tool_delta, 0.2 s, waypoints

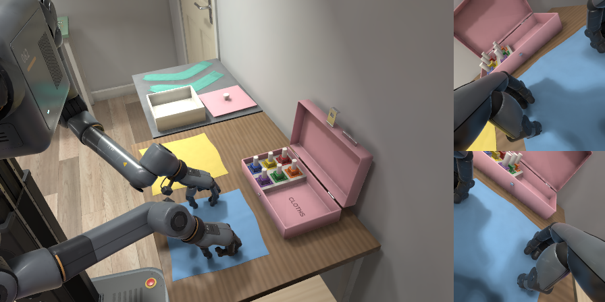R -59 777 533, 0 100 0, 96 -1 28, 37, tips 16 20 123, 26 72 125, 6 73 125, -13 40 66. L -111 777 707, 0 100 -1, -96 0 -29, 35, tips 17 -21 124, 26 -72 125, 6 -72 124, -13 -40 66. Base. Camera 793, -3 63 78, 100 5 0

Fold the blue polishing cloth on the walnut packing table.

R499500505500500500499t502501500i500500500m500500500r500500500 L499500505499500500503t500500500i500499500m500498500r500500500 B500500500
